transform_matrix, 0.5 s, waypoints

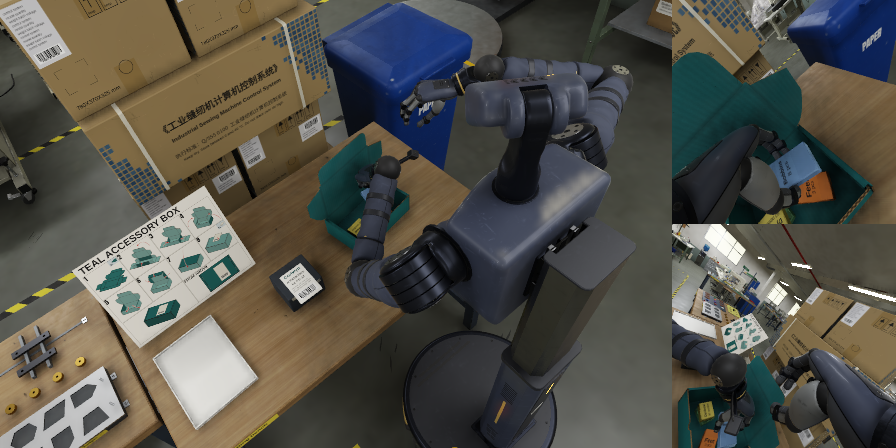R 469 -141 1181, 29 41 -87, 50 71 50, 25, tips 15 27 124, 24 67 125, 6 67 125, -10 40 66, -22 39 60. L 549 -48 907, 0 -1 -100, -100 10 0, 43, tips 16 -17 124, 23 -75 125, 6 -75 125, -10 -43 56, -22 -42 50. Base. Camera -263 525 2047, 55 -28 -79, -60 -79 -14
right matrix: -0.820 0.496 0.285 0.469 0.572 0.711 0.410 -0.141 0.001 0.500 -0.866 1.181; gripper: 0.025; thumb: 0.015 0.027 0.124; index: 0.024 0.067 0.125; middle: 0.006 0.067 0.125; ring: -0.010 0.040 0.066; little: -0.022 0.039 0.060
left matrix: -0.095 -0.995 0.003 0.549 -0.995 0.095 -0.009 -0.048 0.009 -0.004 -1.000 0.907; gripper: 0.043; thumb: 0.016 -0.017 0.124; index: 0.023 -0.075 0.125; middle: 0.006 -0.075 0.125; ring: -0.010 -0.043 0.056; little: -0.022 -0.042 0.050
base: 0.000 0.000 0.000

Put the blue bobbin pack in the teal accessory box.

right matrix: -0.820 0.496 0.285 0.469 0.572 0.710 0.411 -0.141 0.001 0.500 -0.866 1.181; gripper: 0.026; thumb: 0.015 0.026 0.125; little: -0.021 0.039 0.060
left matrix: -0.095 -0.995 0.008 0.551 -0.995 0.095 0.001 -0.048 -0.002 -0.008 -1.000 0.846; gripper: 0.028; thumb: 0.017 -0.029 0.122; index: 0.023 -0.069 0.124; middle: 0.006 -0.070 0.124; ring: -0.011 -0.043 0.055; little: -0.021 -0.042 0.050
